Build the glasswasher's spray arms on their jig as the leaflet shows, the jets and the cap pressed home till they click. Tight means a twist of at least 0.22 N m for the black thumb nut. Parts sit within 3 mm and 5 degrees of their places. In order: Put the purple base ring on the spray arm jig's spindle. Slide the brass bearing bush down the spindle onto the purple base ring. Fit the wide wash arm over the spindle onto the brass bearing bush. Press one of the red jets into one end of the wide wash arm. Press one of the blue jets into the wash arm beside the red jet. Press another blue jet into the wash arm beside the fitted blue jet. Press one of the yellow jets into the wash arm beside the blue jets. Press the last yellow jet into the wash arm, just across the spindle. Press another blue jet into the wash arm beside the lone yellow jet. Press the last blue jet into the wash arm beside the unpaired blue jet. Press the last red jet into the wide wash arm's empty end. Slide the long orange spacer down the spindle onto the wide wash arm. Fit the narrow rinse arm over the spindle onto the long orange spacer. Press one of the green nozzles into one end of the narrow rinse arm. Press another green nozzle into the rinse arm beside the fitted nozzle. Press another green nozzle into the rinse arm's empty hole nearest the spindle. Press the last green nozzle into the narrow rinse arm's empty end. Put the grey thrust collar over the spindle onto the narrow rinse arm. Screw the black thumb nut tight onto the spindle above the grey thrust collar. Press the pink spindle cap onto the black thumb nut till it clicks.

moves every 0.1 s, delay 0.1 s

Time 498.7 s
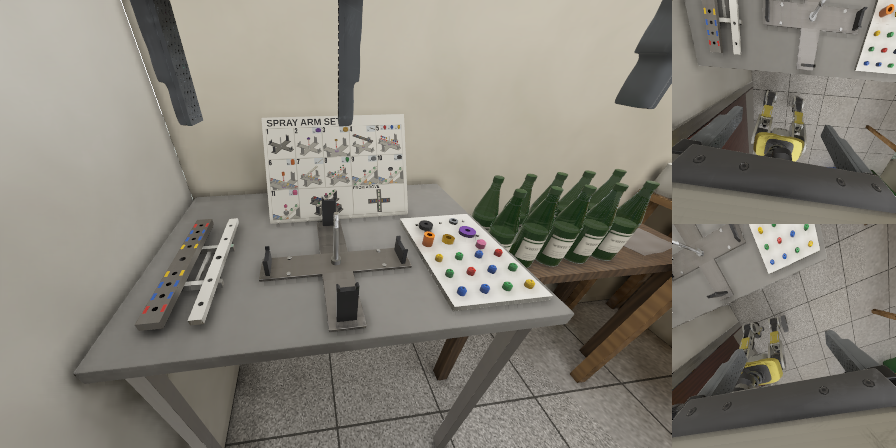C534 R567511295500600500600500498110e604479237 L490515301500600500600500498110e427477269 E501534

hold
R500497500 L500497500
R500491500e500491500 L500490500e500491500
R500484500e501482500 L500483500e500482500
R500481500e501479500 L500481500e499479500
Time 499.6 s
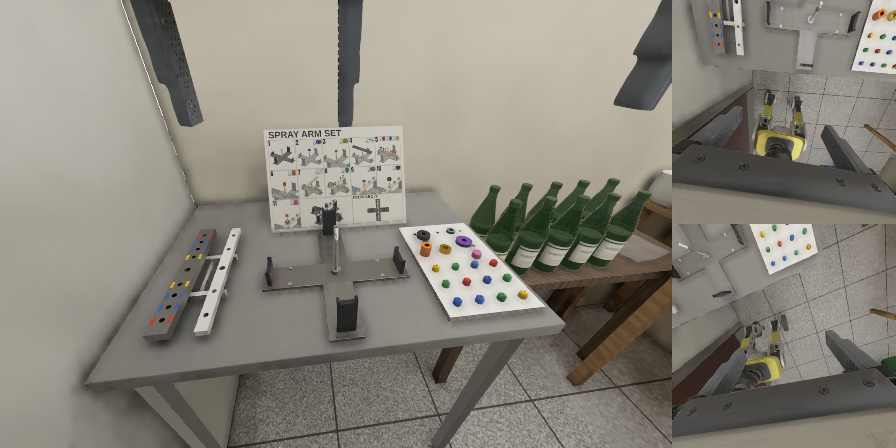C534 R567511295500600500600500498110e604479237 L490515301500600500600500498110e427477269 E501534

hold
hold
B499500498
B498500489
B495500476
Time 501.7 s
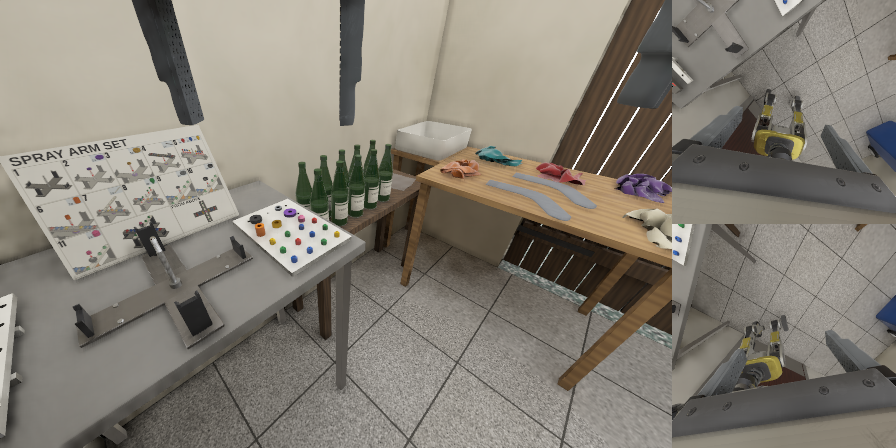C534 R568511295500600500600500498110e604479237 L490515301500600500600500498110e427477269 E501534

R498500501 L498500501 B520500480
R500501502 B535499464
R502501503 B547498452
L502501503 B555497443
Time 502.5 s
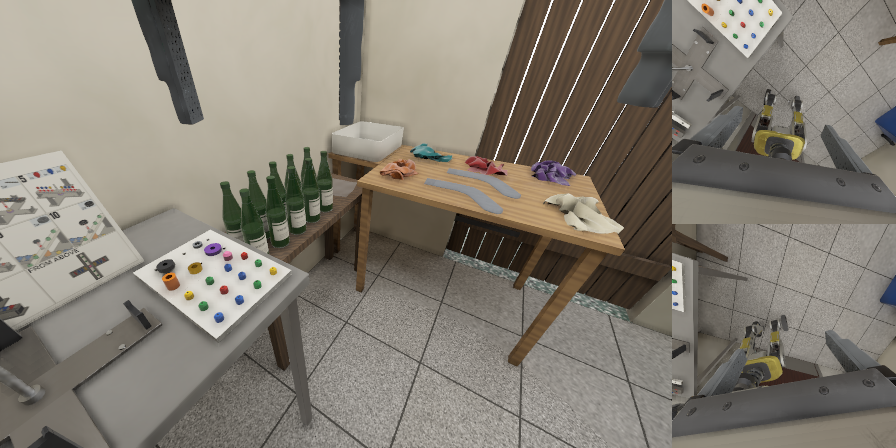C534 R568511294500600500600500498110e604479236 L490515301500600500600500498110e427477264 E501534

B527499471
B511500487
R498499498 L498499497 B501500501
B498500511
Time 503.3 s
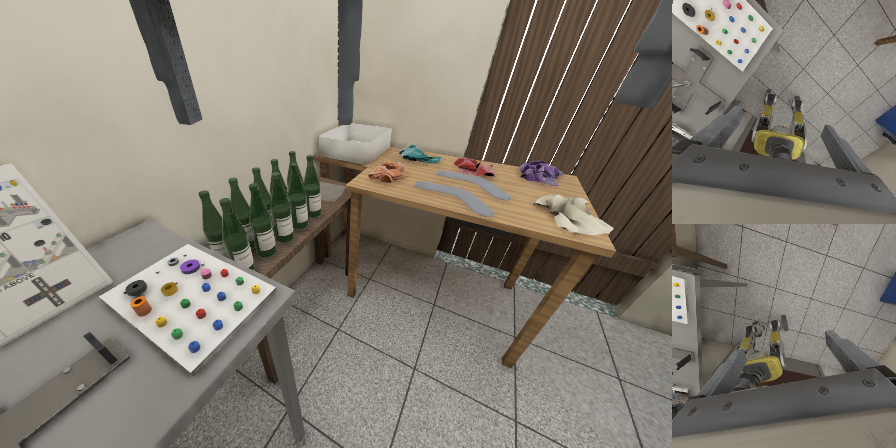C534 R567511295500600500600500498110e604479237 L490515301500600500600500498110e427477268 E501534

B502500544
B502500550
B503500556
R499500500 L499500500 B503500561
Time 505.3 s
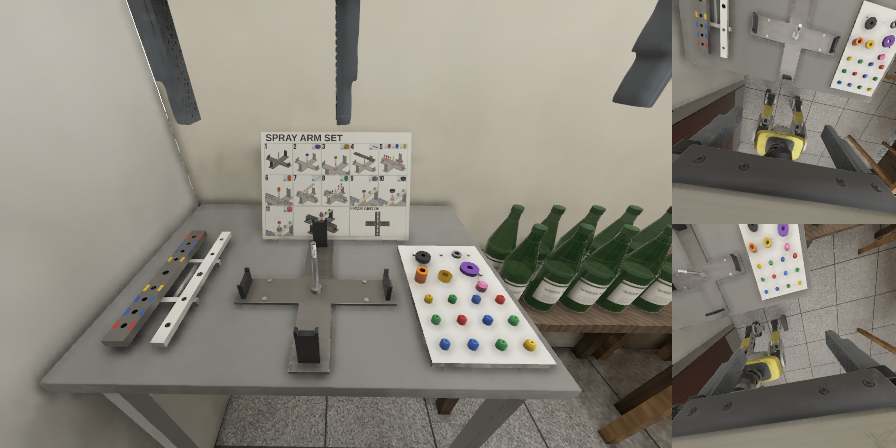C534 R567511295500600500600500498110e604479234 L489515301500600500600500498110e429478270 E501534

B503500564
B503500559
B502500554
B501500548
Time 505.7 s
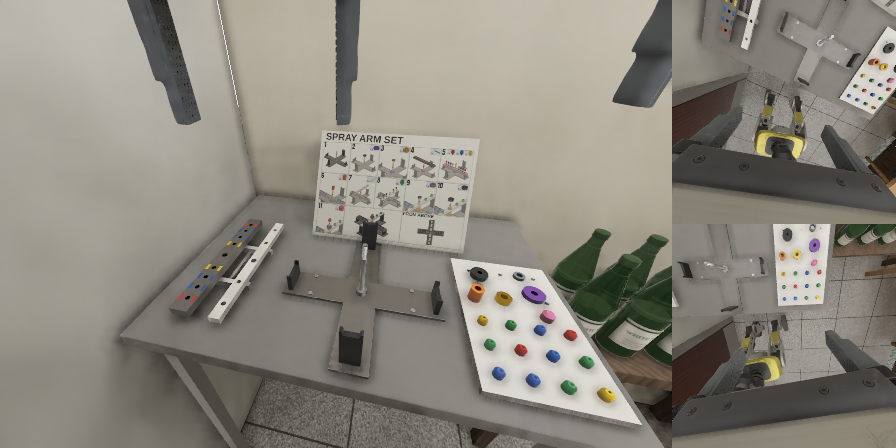C534 R567511295500600500600500498110e604479235 L489515301500600500600500498110e428478270 E501534

L501500499 B501500541
B502500535
R501500500 B502500528
B501500521
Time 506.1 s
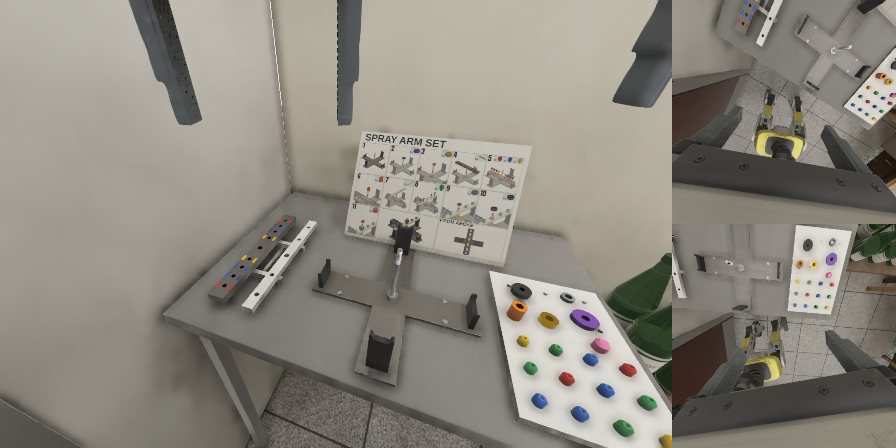C534 R567511295500600500600500498110e604479236 L490515301500600500600500498110e428478269 E501534

B500500514
R501500498 B500500507
L501500500
hold
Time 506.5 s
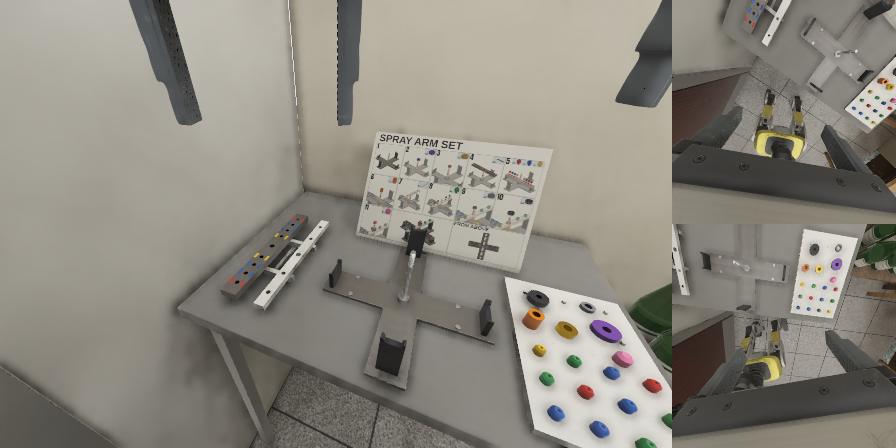C534 R568511294500600500600500498110e604479237 L490515301500600500600500498110e427478269 E501534

hold
hold
E496502
E477513
E449529
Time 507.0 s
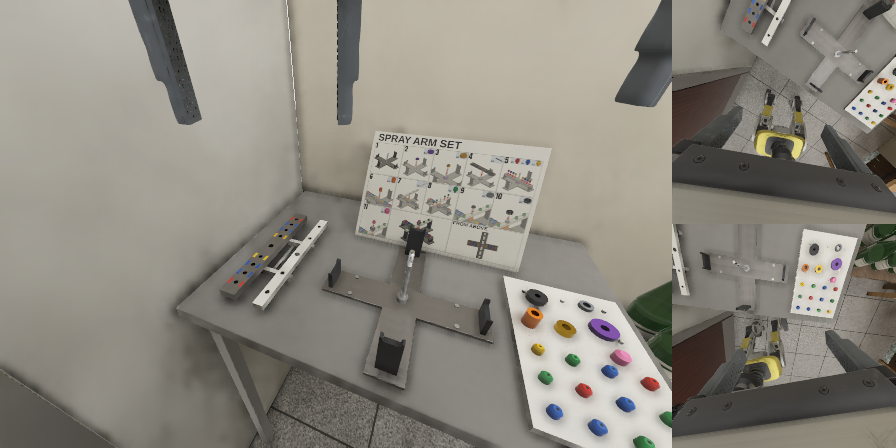C534 R567511295500600500600500499110e604479238 L489515301500600500600500499110e427477268 E501534

E426543
E422545
E441534
hold
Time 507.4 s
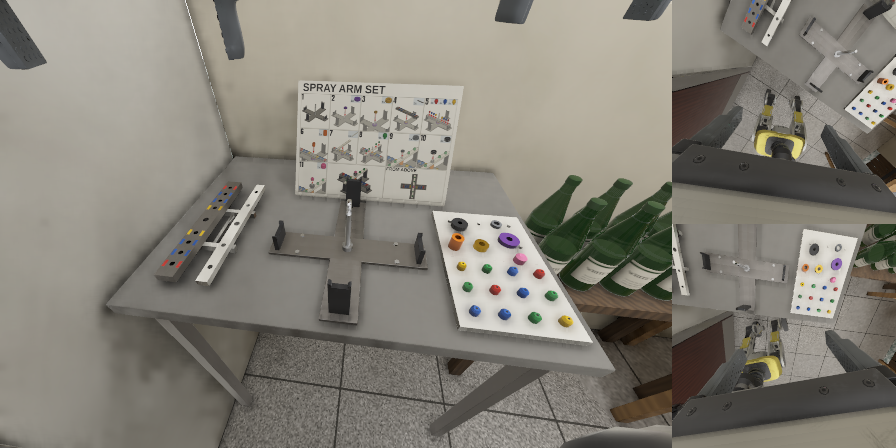C545 R543506313500600500595500530110e596475270 L467511294500600500595500530110e418473244 E483545

hold
hold
hold
hold
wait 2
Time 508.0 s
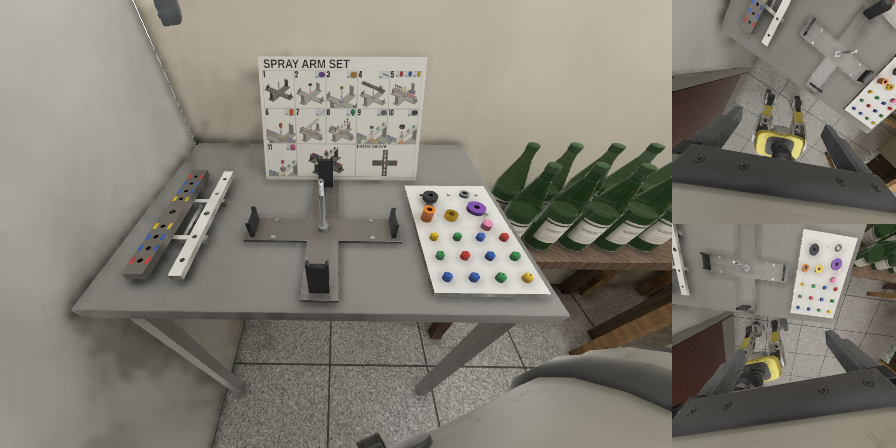C546 R539506315500600500594500535110e594474274 L464510292500600500594500535110e417473240 E480546

hold
R502500501500502501500
R506499504501504502500
R510499506501506502500
R513498508501508503500e507502493
R516498510501511505500e509503490
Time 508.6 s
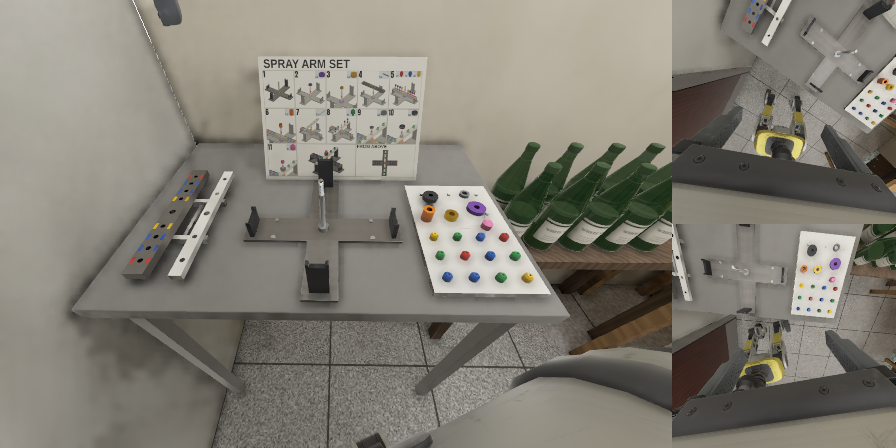C546 R541506316498600501596502530110e595476274 L464510292500600500594500535110e417473240 E480546

R520499511502513506500e513506490
R524500512502515506500e515508491
R528500513501516507500e516510490
R531502514501518509500e517512489
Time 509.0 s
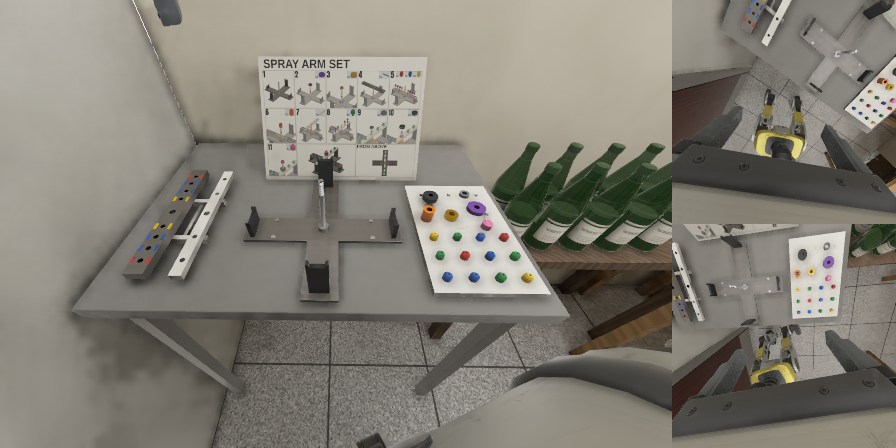C546 R549505321490599504599509511110e601478270 L464510292500600500594500535110e417473240 E480546

R534504515501520509500e519514488
R537507515500520510500e519516489
R539511515500521511500e519518489
R541515515499522511500e520521490
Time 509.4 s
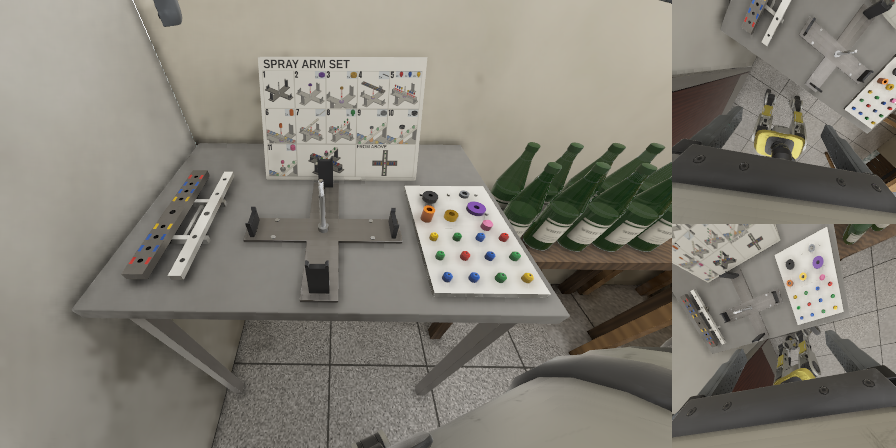C546 R564507327478597509596524483110e609484265 L464510292500600500594500535110e417473240 E480546

R541519515497522512500e519523492
R540524514496522512500e518525493
R538528514495522512500e517526494
R536533514494521512500e516528496
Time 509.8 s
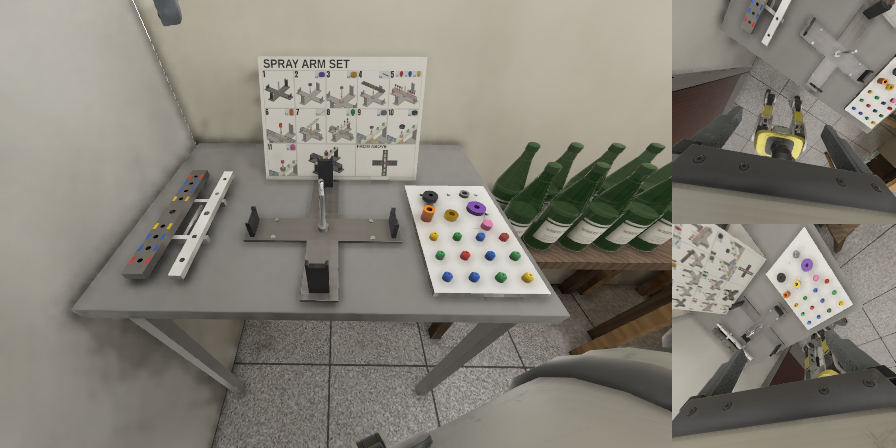C546 R583516334463592516576540449110e619497261 L464510292500600500594500535110e417473240 E480546

R532538514493520512500e515530499
R527542514492519512500e513530501
R522545514491518511500e510528503
R516548513490516510500e508529506
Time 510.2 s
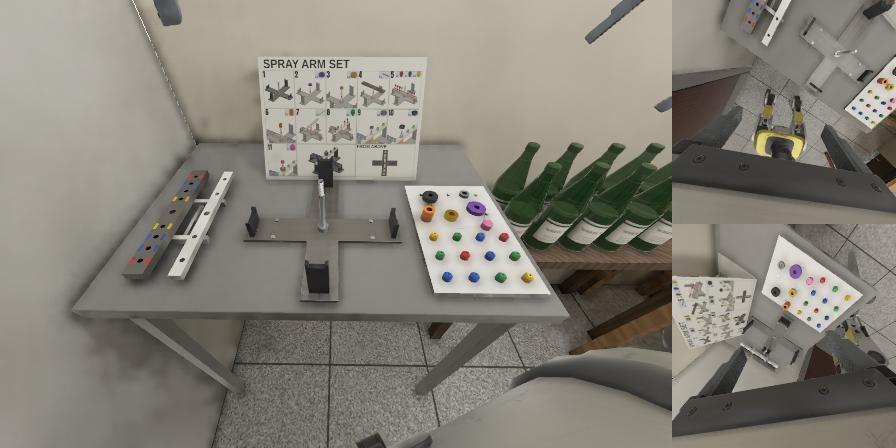C546 R595531340452586519553545428110e624507261 L464510292500600500594500535110e417473240 E480546

R511549513490515509500e507531509
R505550513489513508500e504527511
R500549513489512506500e502525514
R495548513489511505500e500523515
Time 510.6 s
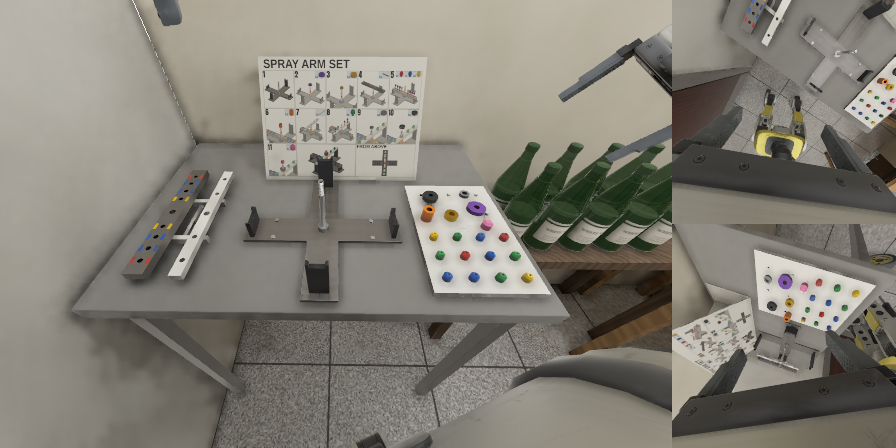C546 R600552345444581517528538412110e626519265 L464510292500600500594500535110e417473240 E480546

R492545513489509504500e498520517
R489543511489508502500e497519518
R487539511490507501500e496517517 Le501500500
R487536510491506500500
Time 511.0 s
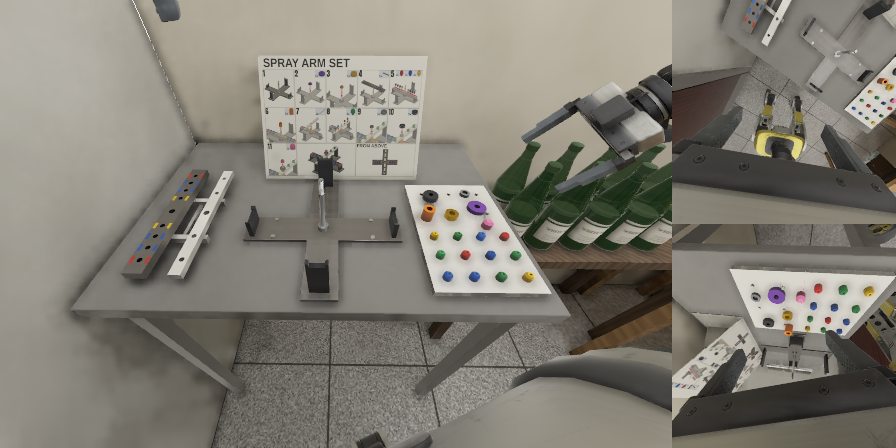C546 R597571351441580512513524404110e626528272 L464509292500600500594500535110e418473240 E480546

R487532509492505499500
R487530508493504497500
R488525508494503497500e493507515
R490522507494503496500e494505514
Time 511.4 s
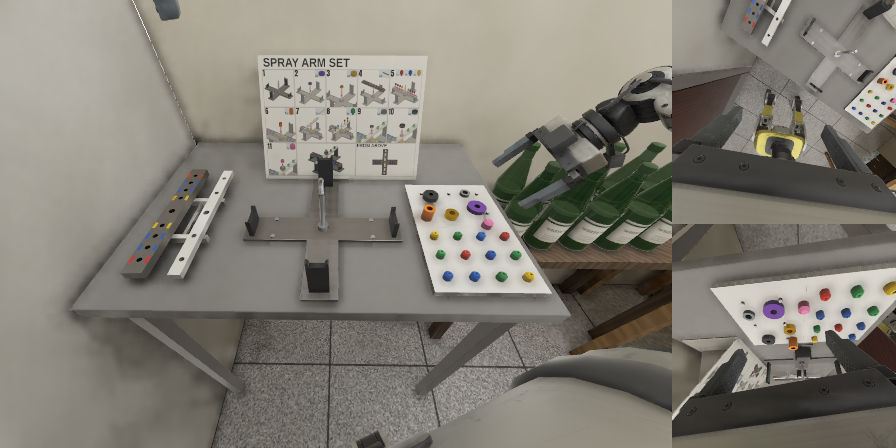C546 R590587355444583506506511401110e622534281 L464509292500600500594500535110e418472240 E480546

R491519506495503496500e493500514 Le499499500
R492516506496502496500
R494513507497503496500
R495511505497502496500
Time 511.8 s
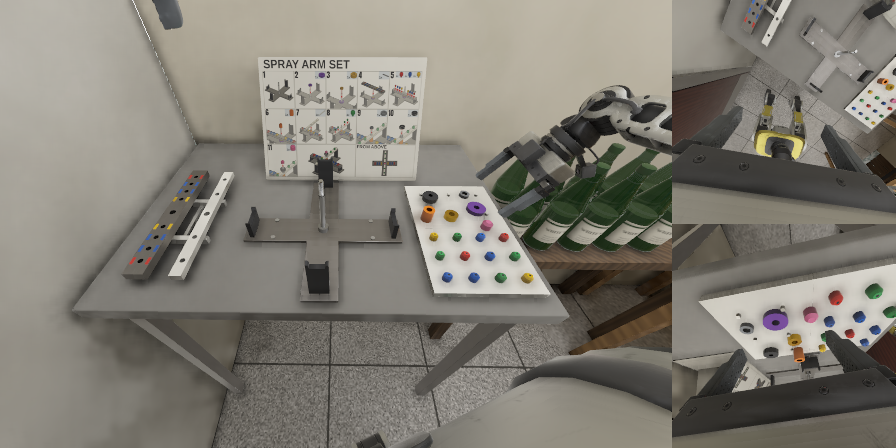C546 R587594358448585502503504400110e620535285 L464510292500600500594500535110e417473240 E480546

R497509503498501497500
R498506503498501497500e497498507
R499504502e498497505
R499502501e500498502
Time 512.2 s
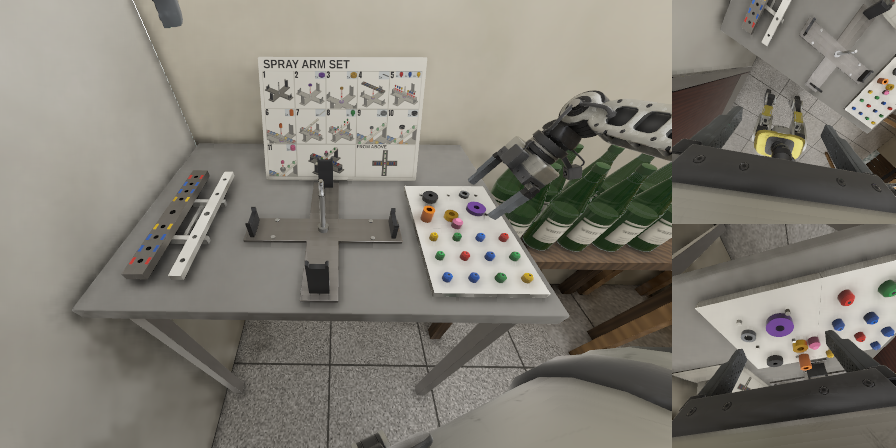C546 R585599359452588500500500400110e618536289 L464510292500600500594500535110e417473240 E480546

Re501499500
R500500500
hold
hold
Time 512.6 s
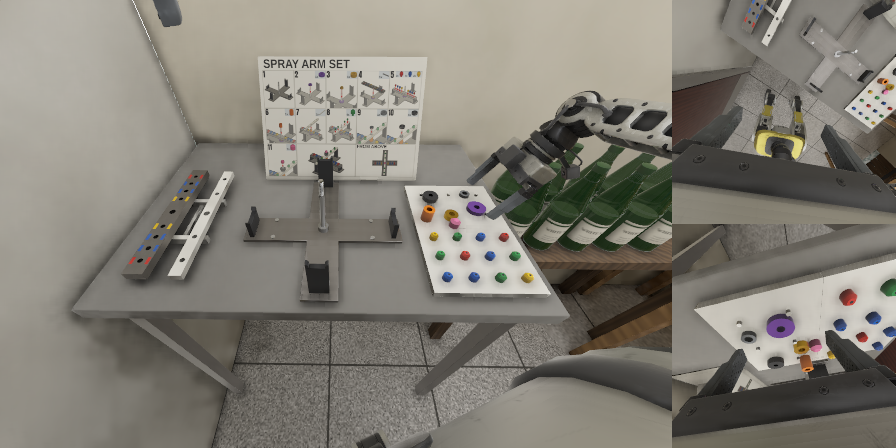C546 R585599360453588500500500400110e618535290 L464510292500600500594500535110e417473240 E480546

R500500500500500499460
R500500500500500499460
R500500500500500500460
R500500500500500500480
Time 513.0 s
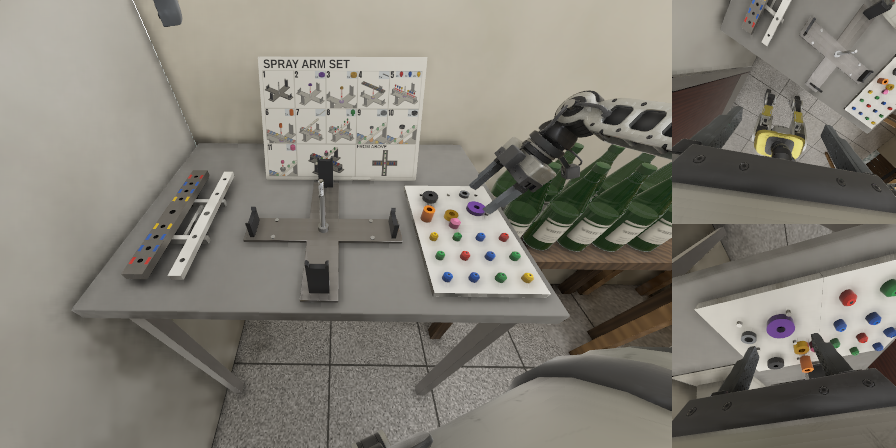C546 R585599360453588500500500400070e618535290 L464510292500600500594500535110e418473240 E480546

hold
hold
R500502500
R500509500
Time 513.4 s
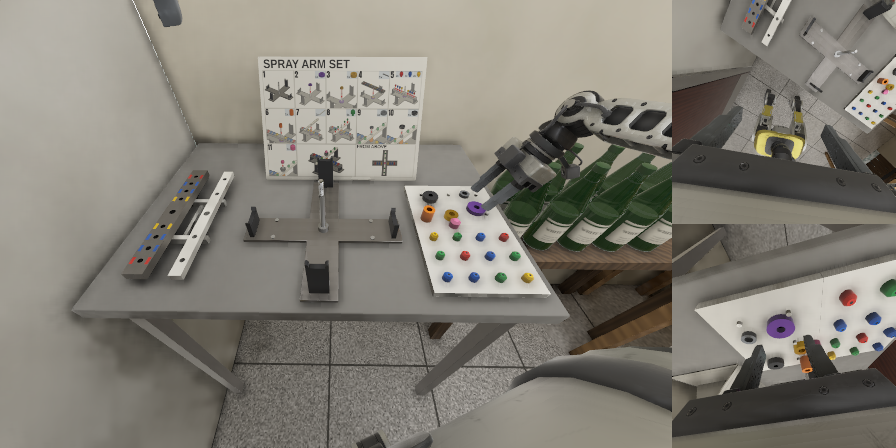C546 R585599360453588500500500400054e618535290 L464510292500600500594500535110e418473240 E480546

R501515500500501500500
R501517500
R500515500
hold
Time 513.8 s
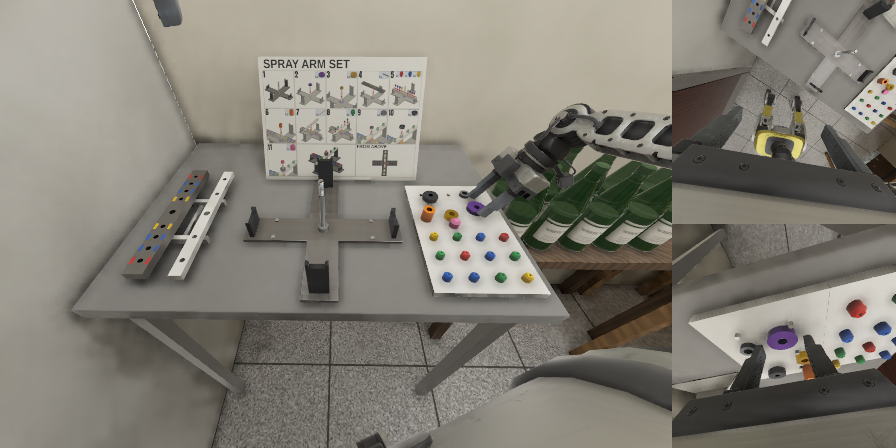C546 R585605360453588500499500400054e617535290 L464510292500600500594500535110e417473240 E480546

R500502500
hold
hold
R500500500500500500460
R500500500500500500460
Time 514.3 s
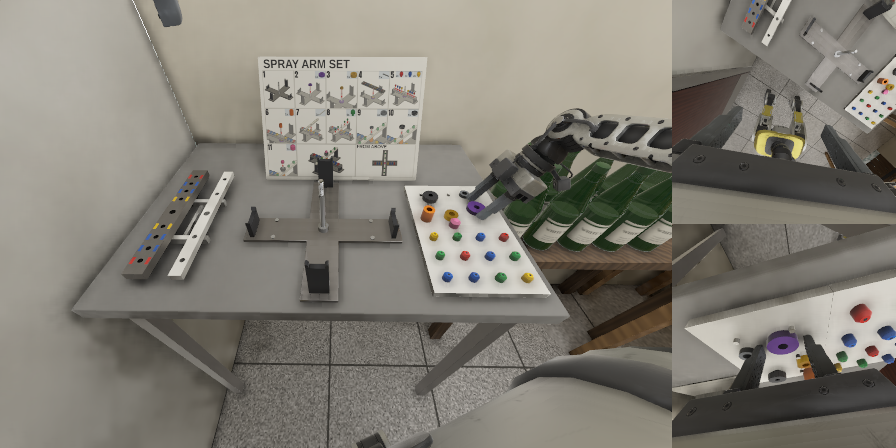C546 R585606360453588501499500400053e617536291 L464510292500600500594500535110e417473240 E480546

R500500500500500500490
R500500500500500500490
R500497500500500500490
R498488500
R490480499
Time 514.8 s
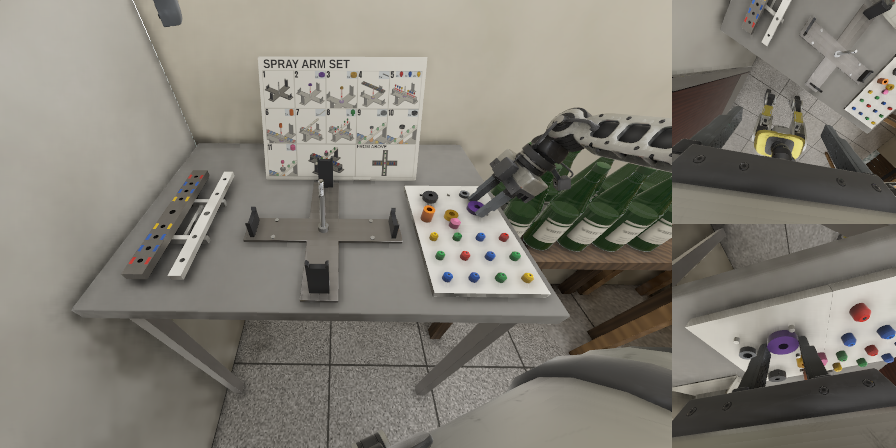C546 R585604360453588501499500400040e617536290 L464510292500600500594500535110e417473240 E480546

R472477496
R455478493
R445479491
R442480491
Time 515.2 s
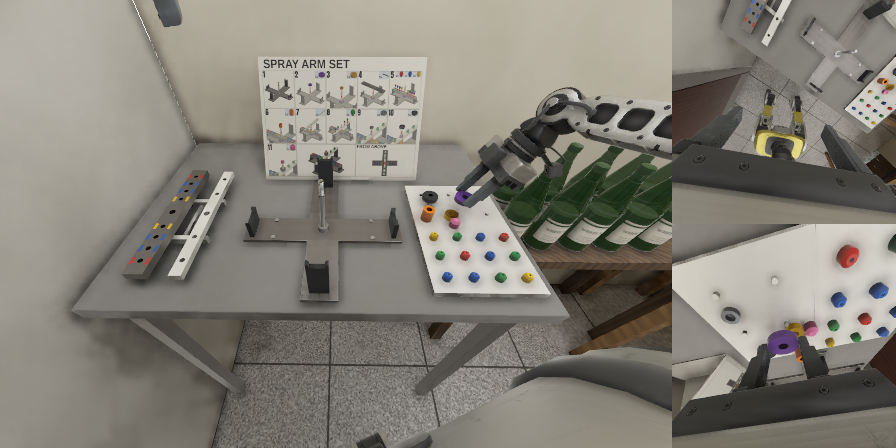C546 R568595357454589501499500400040e618534290 L464510292500600500594500535110e418473240 E480546

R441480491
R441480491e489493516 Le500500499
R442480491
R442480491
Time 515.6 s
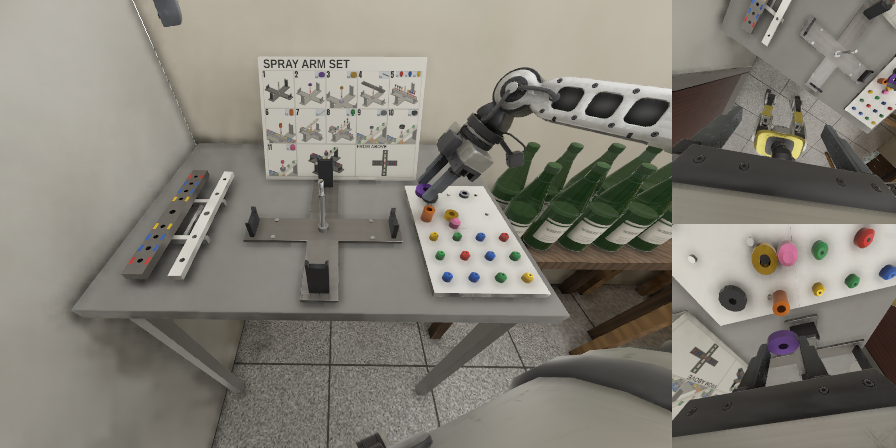C546 R546587353454589501499500400040e615533294 L464510292500600500594500535110e418473240 E480546

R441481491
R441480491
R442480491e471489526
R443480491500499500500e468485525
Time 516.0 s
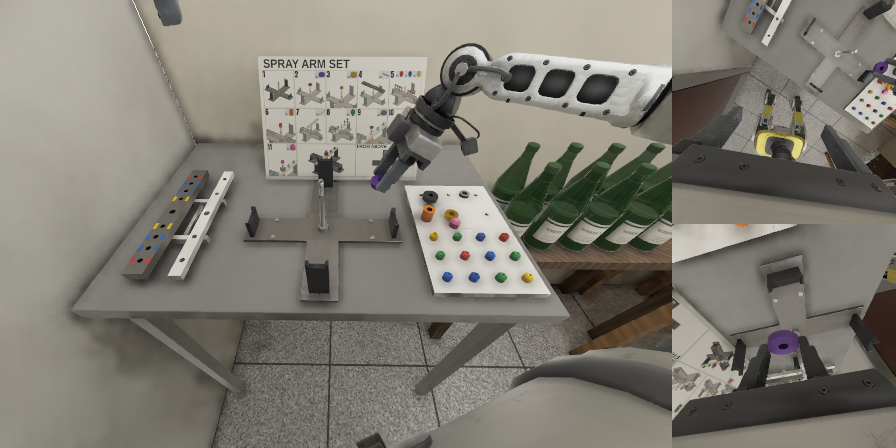C546 R521579349454589501499500400040e605529304 L464510292500600500594500535110e418473239 E480546

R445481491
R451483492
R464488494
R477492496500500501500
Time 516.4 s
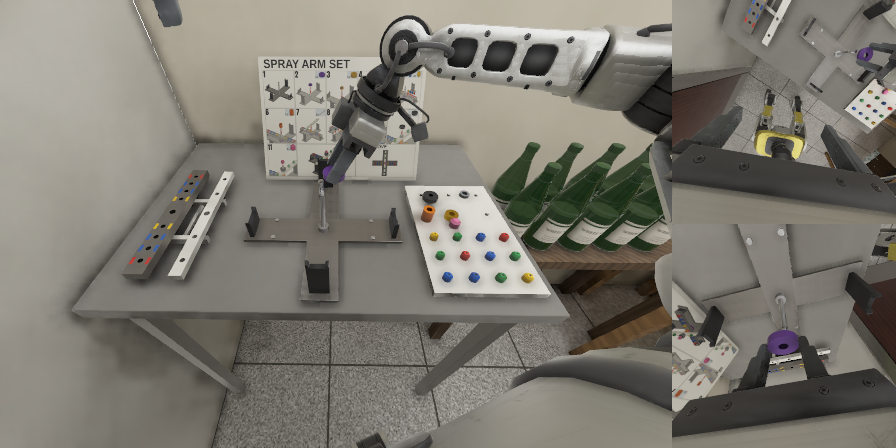C546 R497571345454589500500500400040e588523316 L464510292500600500594500535110e418473240 E480546

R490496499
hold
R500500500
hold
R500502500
